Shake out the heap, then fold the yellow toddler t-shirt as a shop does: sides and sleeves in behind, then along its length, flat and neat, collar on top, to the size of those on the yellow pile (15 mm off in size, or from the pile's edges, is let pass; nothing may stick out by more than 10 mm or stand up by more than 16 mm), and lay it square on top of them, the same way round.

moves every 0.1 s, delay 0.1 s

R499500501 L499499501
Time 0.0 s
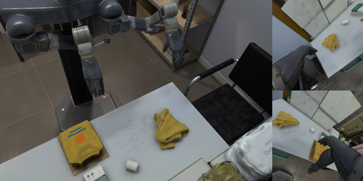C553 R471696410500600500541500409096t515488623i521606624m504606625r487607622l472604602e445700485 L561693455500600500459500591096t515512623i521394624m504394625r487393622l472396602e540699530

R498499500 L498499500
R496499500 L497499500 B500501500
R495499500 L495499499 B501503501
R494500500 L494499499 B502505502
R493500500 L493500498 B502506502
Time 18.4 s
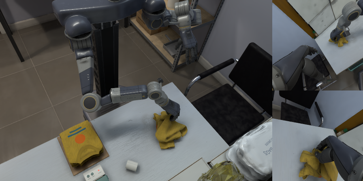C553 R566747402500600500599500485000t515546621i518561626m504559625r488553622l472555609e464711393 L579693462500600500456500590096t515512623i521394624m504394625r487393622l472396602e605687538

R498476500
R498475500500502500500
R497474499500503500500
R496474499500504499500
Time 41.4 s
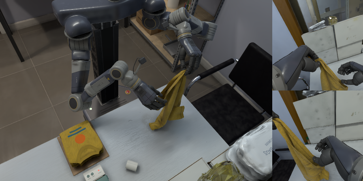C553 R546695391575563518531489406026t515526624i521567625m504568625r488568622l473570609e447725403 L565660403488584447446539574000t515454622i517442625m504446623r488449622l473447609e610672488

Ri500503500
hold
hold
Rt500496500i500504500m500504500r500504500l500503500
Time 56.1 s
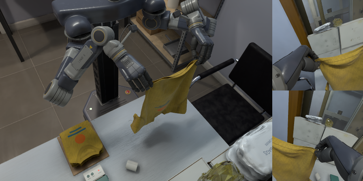C553 R523652378552584487542461418000t517549620i522560626m504555624r488552622l472554609e436675380 L575652409488584447446539574000t515454622i517442625m504446623r488449622l473447609e612671495

R487483507 L490483510
R489478504 L491479506e498478497
R501474489 L503475491
R510480481 L511479481
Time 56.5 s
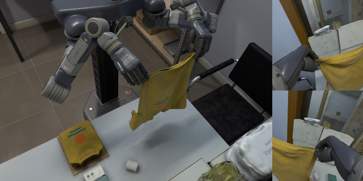C553 R519643379553584486541460418000t517549620i522560626m504555624r488552622l472554609e435670380 L572644412489584447446540574000t515454622i517442625m504446623r488449622l473447609e611664494

R497516506e493510501 L497515505
R478548537e473529506 L478549537500500500500e503517508
R488518519e479505504 L489518520e502511510
R514463476e506468499 L515463477e495479487
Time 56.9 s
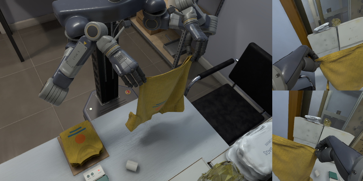C553 R517652383553584486541461418000t517549620i522560626m504555624r488552622l472554609e432673381 L570652416489585448446539574000t515454622i517442625m504446623r488449622l473447609e612668496

R513473478 L514473478
R490528518 L489528517
R483534528 L483534528
R503482494 L504482494
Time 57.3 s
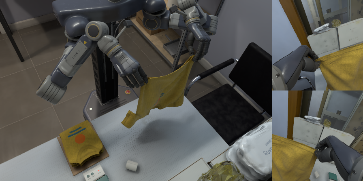C553 R517652382552584487541461418000t517549620i522560626m504555624r488552622l472554609e430670381 L571652414488584448446539575000t515454622i517442625m504446623r488449622l473447609e612667495

R516459472e516472497 L517459472e495472484
R500504500e497500501 L500504500e500499503
R480546533e480530505 L480546534e506529520
R484528526e488522503 L484528527
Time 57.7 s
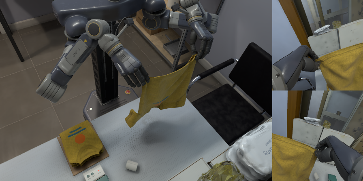C553 R518649380552584487541461417000t517549620i522560626m504555624r488552622l472554609e431667381 L572649413488584448446539575000t515454622i517442625m504446623r488449622l473447609e611664494

R499495502e502497500 L499494501
R505489492e505491499 L505489491
Re503499499
L500499499
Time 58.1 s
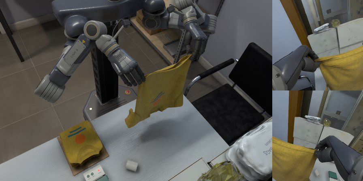C553 R517651382553584486541461417000t517549620i522560626m503555624r488552622l472554609e429671382 L570651415489584447446539574000t515454622i517442625m504446623r488449622l473447609e612668496

hold
hold
hold
L500500501
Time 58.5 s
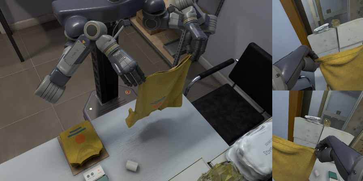C553 R517650383553584486541461418000t517549620i522560626m504555624r488552622l472554609e429671382 L570650415489584447446539574000t515454622i517442625m504446623r488449622l473447609e612668496

hold
hold
R499499501
hold
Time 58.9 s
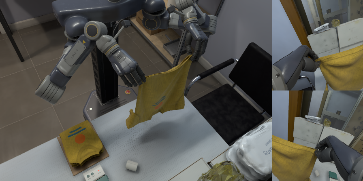C553 R517651382553584486541461418000t517549620i522560626m504555624r488552622l472554609e429671382 L570651415489584447446539574000t515454622i517442625m504446623r488449622l473447609e612668496

hold
hold
hold
hold
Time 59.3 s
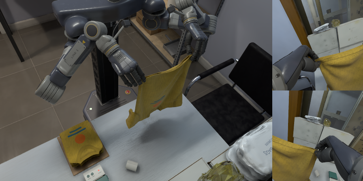C553 R517651382553584486541461418000t517549620i522560626m503555624r488552622l472554609e429671382 L570651415489584447446539574000t515454622i517442625m504446623r488449622l473447609e612668496

hold
hold
hold
hold
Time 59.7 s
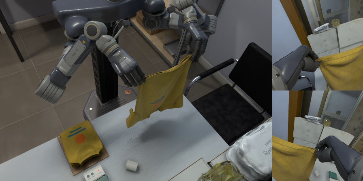C553 R517651382553584486541461418000t517549620i522560626m503555624r488552622l472554609e429671382 L570651415489584447446539574000t515454622i517442625m504446623r488449622l473447609e612668496

hold
hold
hold
hold
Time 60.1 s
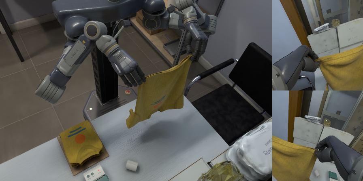C553 R517651382553584486541461418000t517549620i522560626m504555624r488552622l472554609e429671382 L570651415489584447446539574000t515454622i517442625m504446623r488449622l473447609e612668496

hold
hold
hold
hold
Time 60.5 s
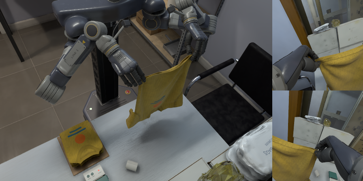C553 R517651382553584486541461418000t517549620i522560626m504555624r488552622l472554609e429671382 L570651415489584447446539574000t515454622i517442625m504446623r488449622l473447609e612668496

hold
hold
hold
hold
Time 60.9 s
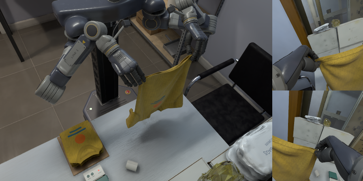C553 R517651382553584486541461418000t517549620i522560626m503555624r488552622l472554609e429671382 L570651415489584447446539574000t515454622i517442625m504446623r488449622l473447609e612668496

hold
hold
hold
R496501507501500501500 L496501507502500501500
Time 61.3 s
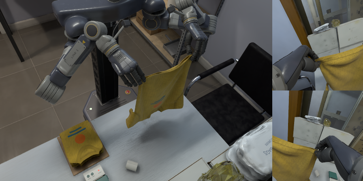C553 R517651382553584486541461418000t517549620i522560626m503555624r488552622l472554609e429671382 L570651415489584447446539574000t515454622i517442625m504446623r488449622l473447609e612668496

R491503513502500502500 L493503514503501501500
R488504518503500503500e491492502 L490504519503501502500
R486506521505499503500e480487506 L489506522505501503500
R484508523505498504500e475483509 L487508525506501503500e501490516
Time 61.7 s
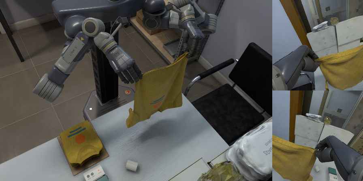C553 R514652387551586489542464417000t517549620i522560626m504555624r488552622l472554609e427669382 L568652420486586450446536576000t515454622i517442625m504446623r488449622l473447609e612668497

R484509524506498504500e478485509 L485509526506501503500e502487523
R483510526506498504500e479487510 L485510528506502503500e500487526
R483512527507498505500e482489510 L485512528507502504500e500490524
R483513527508497506500e489495506 L485513528509503505500e499493520
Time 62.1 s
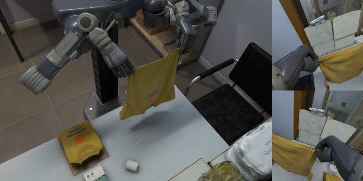C553 R506657399545589499546475415000t517549620i522560626m504554624r488552622l472554609e417663386 L561657433481589460446525580000t515454622i517442625m504446623r488449622l473447609e613663506

R484514526508496506500e490498505 L485514527510504505500e499498514
R485515525508496506500e491500505 L485515525509504504500e500499513
R485514524508496505500e488499507 L485515523508504504500e498497520
R487514522508496505500e483497511 L487514522508504504500e498497522
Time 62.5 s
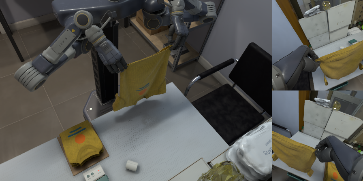C553 R498664411536592512552490415000t517549620i522560626m504554624r488552622l472554609e412661389 L554664445473592473449510585000t515454622i517442625m504446624r488449622l473447609e612661514

R489513519507497505500e483496512 L488512520507504504500t504476487e499501513
R491511516505497504500e489499508 L490511516506503503500e500503505
R493509512504498503500 L493509511505502503500
R496505507503499501500 L496505506
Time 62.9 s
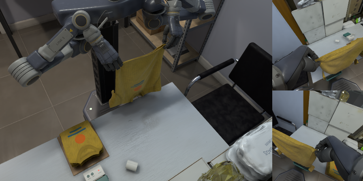C553 R494670419530593522557501418000t517549620i522560626m504554624r488552622l472554609e405660393 L549670453467593483453499588000t515454622i517442626m504446624r488449622l473447609e611661520

hold
L499500502
hold
hold
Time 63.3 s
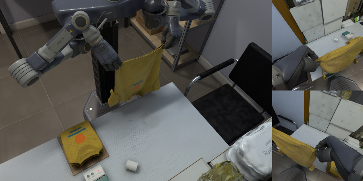C553 R493670420529593524557503418000t517549620i522560626m504554624r488552622l472554609e405661393 L548671454466593485453497588000t515454622i517442626m504446624r488449622l473447609e612662521

hold
hold
hold
hold
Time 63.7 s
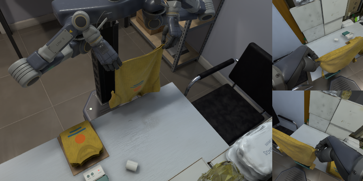C553 R493670420529593524557503418000t517549620i522560626m504554624r488552622l472554609e405661393 L548671454466593485453497588000t515454622i517442626m504446624r488449622l473447609e612662521

R501506498499500501500 L501506498
R503512496 L503512495501500499500
R504515494499499501500 L504515492501501498500
R505517492499500501500 L504516491501501498500
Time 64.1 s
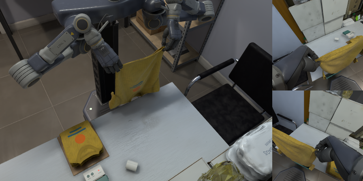C553 R494674419528593523557503418000t517549620i522560626m504554624r488552622l472554609e405662393 L549674452466593486453496588000t515454622i517442626m504446624r488449622l473447609e612663520

R505518490499500501500 L505517490
R506517489498500501500 L507517489500499498500
R509516486 L508516486
R510515483498501500500 L510515483499499498500
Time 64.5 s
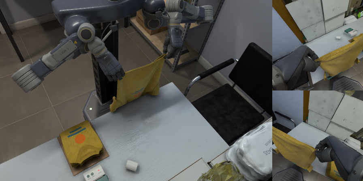C553 R497682413526594521558503418000t517549620i522560626m504554624r488552622l472554609e405668392 L552682447469594487454497588000t515454622i517442626m504446624r488449622l473447609e612668519

R512515481497501500500 L512515480498499497500
R513515478497501500500e504507498 L513514478498499497500e500509497
R514514476497501500500 L514514476498499498500e500509496
R515514474496501499500 L515515474498499497500e500508493
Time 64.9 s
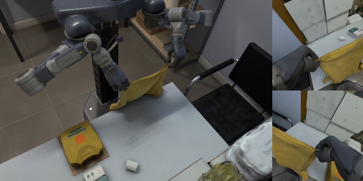C553 R503689404526595518557500418000t517549620i522560626m504554624r488552622l472554609e407673391 L558689437472595485453500588000t515454622i517442626m504446624r488449622l473447609e612673517

R517515473496501499500 L516516473498499497500
R516517473497501500500 L516517473498499497500
R516519473497501500500 L516518473
R516520474498501500500 L516520474500500498500
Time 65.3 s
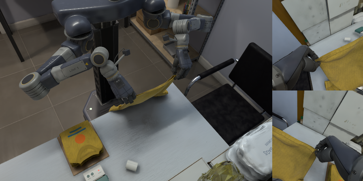C553 R510697391526596514556497417000t517549620i522560626m504554624r488552622l472554609e410678390 L565697425476595483452503588000t515454622i517442626m504446624r488449622l473447609e612678514

R515522475499500501500e510508496 L515523475501500498500e499508489
R514524476499500502500 L514524476501500498500e499507489
R514525476500500502500 L514524476501500499500e498510488
R514526476500500502500 L515525476502500499500e498510487
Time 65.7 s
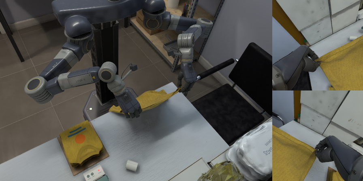C553 R517707380524596513556497417000t517549620i522560626m504554624r488552622l472554609e414682388 L572707413478596485452503588000t515454622i517442626m504446624r488449622l473447609e612682509

R514526477499500502500 L514526477502500499500e497510485
R514526478499500502500 L513526477501500499500e497510486
R514526478500500502500 L513526478501500499500
R513525478500500502500 L513525478502500498500
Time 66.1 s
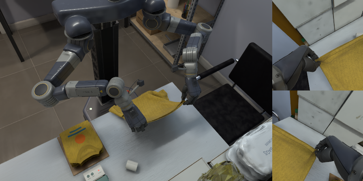C553 R524719369520597513557499418000t517549620i522560626m504554624r488552622l472554609e420686386 L579719402479597488453500588000t515454622i517442626m504446624r488449622l473447609e611686503

R513524479500500502500 L513524478
R512523479500500502500 L512523479502500499500
R512521480500500502500e516504496 L512522481502500499500e495504483
R511521481500500502500e517502496 L511521481502500499500e495502484
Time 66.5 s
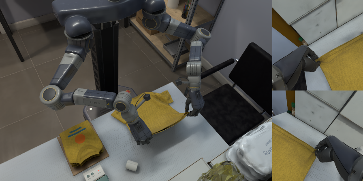C553 R530730359517598514557502418000t517549620i522560626m504554623r488552622l472554609e427690385 L585730393480598492453498588000t515454622i517442626m504446624r488449622l473447609e609690496

R511520482500500502500 L510519482502500500500e495503484
R510519484500500502500 L510518483
R509517485 L509518485501500499500
R509516486500500501500 L508516486502501499500
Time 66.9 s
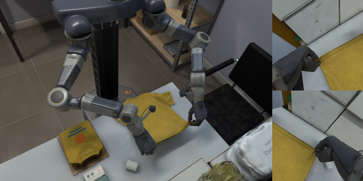C553 R535740351513598514557504418000t517549620i522560626m504554623r488552622l472554609e435692384 L590740385480598495453495588000t515454622i517442626m504446624r488449622l473447609e607692489

R508515487500500502500 L508514487
R507513488 L507513488501500500500
R506511490500500501500 L506512490
R505510492 L505510491501500499500
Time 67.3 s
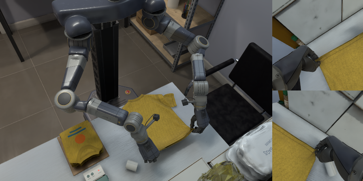C553 R538746345511598515557506418000t517549620i522560626m504554623r488552622l472554609e441694383 L594746379481598498454493588000t515454622i517442626m504446624r488449622l473447609e604694483

R503505496 L502505495
R501501499500500500500
hold
R499498501
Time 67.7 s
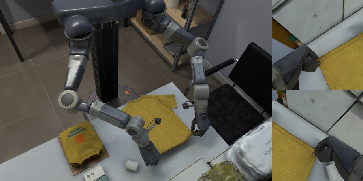C553 R540749343510598515557507418000t517549620i522560626m504554623r488552622l472554609e444694383 L595749377481598498454493588000t515454622i517442626m504446624r488449622l473447609e603694480

L500499501
hold
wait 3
R501501498501500501500 L501501498
R503504496 L503504495501500501500
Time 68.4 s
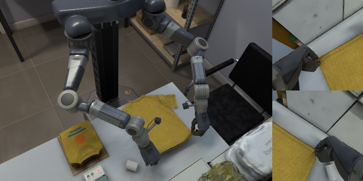C553 R540748343510598515557507418000t517549620i522560626m504554623r488552622l472554609e444694383 L595748377482598498454493588000t515454622i517442626m504446624r488449622l473447609e603694480

R504506494502499501500 L504506493502500502500
R505507492502499501500e514497499 L505507493502501501500
R505508491502500502500 L505508492502501501500
R505509492503500502500 L505508491503500501500
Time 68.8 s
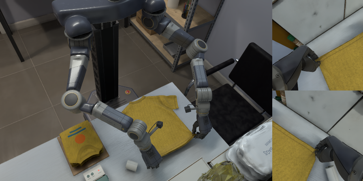C553 R541751341509598518558510419000t517549620i522560626m504554623r488552622l472554609e449694383 L596751374480598500454490588000t515454622i517442626m504446624r488449622l473447609e601695476

R505509492503499502500 L505508491503500501500
R504508492502499502500 L504508492503501501500
R503506494502500501500 L503507495502501501500
R502505497502500501500 L502505496501500501500
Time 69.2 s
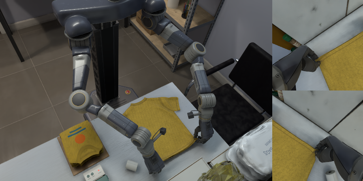C553 R544755336505597522558516420000t517549620i522560626m504554623r488552622l472554609e457694384 L599755370478597506456485588000t515454622i517442626m504446624r488449622l473447609e597694469

R501503499
L500500501
L500499501500500500500
hold
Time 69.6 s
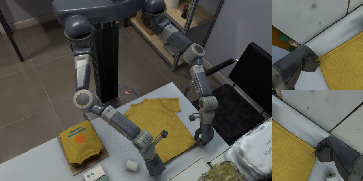C553 R545757335504597524558518421000t517549620i522560626m504554623r488552622l472554609e460694384 L600757368477597507456483588000t515454622i517442626m504446624r488449622l473447609e595695467

L499499501
hold
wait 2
R500499501t502519490m501494498 Li503520492
R500499500500500499500t501511495i498484494m501497499r500502500l500502500 Lt503484492i503517494m500503499r500498500l499497500
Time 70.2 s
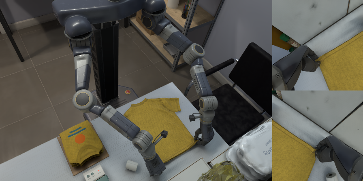C553 R545757335504597524558518420000t517549620i522560626m504554623r488552622l472554609e460694384 L600757368476597507456483588000t515454622i517442626m504446624r488449622l473447609e595695467

R500499499t499496501i499494497m501503500r499507500l500506500 L500499500t501501500i503506498m500497501r500493500l500494500
R500499499t498485504i499500499m500506501r500507500l499508500 L501498499t499511502i502499499m500495501r500493500
R501497499t498478504i500505499m500511501r500508499l500508500 L501497498t498518502i501493499m500489501r500488500l500492500
R501496499t499482503i500504500m500507501r500505500 L501497498t498514503i501495500m500495501r500495500
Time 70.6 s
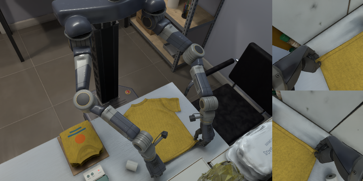C553 R545757334505597524558517421004t516540623i521559625m504559624r488558622l472561609e460694384 L600757368477597507456483588003t516460623i521442625m504442625r488443622l473442609e595695466

R501496498t500487501i500508500m500508500r500509500l500509500 L501496498t499513501i500491500m500492500r500491500l500492500
R501496498t500496500i500504500m500503500r500506500l500506500 L501495499t500504500i500496500m500496500r500495500l500493500
R501494499t500495500i500508500m500507500r500509500l500509500 L501494499t501507500i500492500m500492500r500491500l500490500
R501492499t500498500i500504500m500504500r500505500l501504500 L500493498t500502500i500497500m500497500r500496500l500495500e498493493
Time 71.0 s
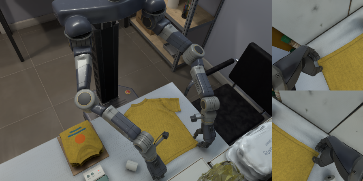C553 R546755333505597524558517421027t515525624i521567625m504567625r488567621l472570609e462693384 L601755367476597507456483588026t515474624i521433625m504433625r488433622l473432609e594694465

R501489498t500494500i500507500m500507500r500507500l501507500 L500489498t500507500i500493500m500493500r500493500l500492500
R501485499t500496500i500503500m500503500r500504500l500503500 L501485499t500503500i500497500m500497500r500497500l500497500
R500481501t500493500i500506500m500506500r500506500l500506500 L500482501t500507500i500493500m500493500r500494500l500493500
R499478501t500496500i500503500m500503500r500503500l500503500 L499478502t500503500i500497500m500497500r500497500l500497500
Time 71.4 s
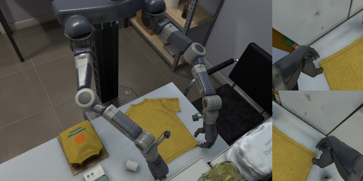C553 R547750332505597524558517421039t515520624i521574625m504574625r488575622l473577609e463691384 L602750366476597507456483588038t515480624i521426625m504426625r488426622l472424609e594691464

R498477502t500494500i500505500m500505500r500505500l500505500 L498476503t500506500i500494500m500494500r500494500l500494500
R497478505e496489496 L498478504
R498486504l500503500 L498486503
hold
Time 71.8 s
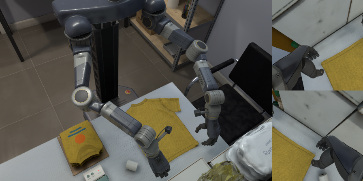C553 R546741333505597524558517420051t515514624i521579625m504580625r487580622l472582609e460687382 L601741366477597507456483588050t515486625i521420625m504420625r488420622l472418609e597687465

hold
L500500501
R499499501
hold
hold
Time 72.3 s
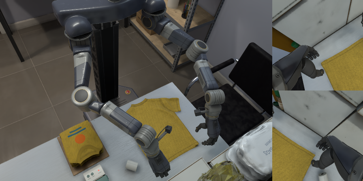C553 R546741333505597524558517420051t515513624i521580625m504580625r487581621l472583609e460686382 L601741366476597507456483588051t515486625i521420625m504420625r488419622l472417609e597687465

hold
hold
R501496508499497500500 L499498502500503499500
R502493516498495499500 L498497503499506498500i500501500m500501500r500501500
R502492520497494499500 L498496503498507498500
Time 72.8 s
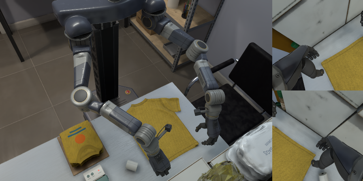C553 R547740335504597524561516422051t515513624i521580625m504580625r487581621l472583609e460686382 L601740367478597508459483589051t515486625i521420625m504420625r488419622l472417609e597687465

R503492521497493499500 L498496503498507498500t500499500l500501500
R504492524498491499500 L498497503498509497500m500501500e502498502
R504492525498491499500 L498497504498510497500r500501500l500501500
R506491528497490499500 L497497504498510497500t501495500i500503500m500501500l500501500
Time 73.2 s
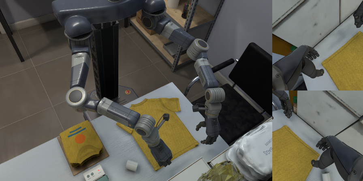C553 R548736344503598520570512429051t515513624i521580625m504580625r487581621l472583609e455687381 L601739368483598507470488594050t515486625i521421625m504421625r488420622l472418609e598687467

R507491530497489499500e496496499 L497497504498511497500t500498500i500502500m500501500r500501500l500501500
R507492532497488499500e497496499 L497497504497512497500t500496500i500502500m500502500r500501500l500501500
R508492534496488499500 L497497504497512497500t500500499i500499500m500500501r500502500l500502500
R509493535496488498500 L497498505497513496500t500501500i500501500m500501500
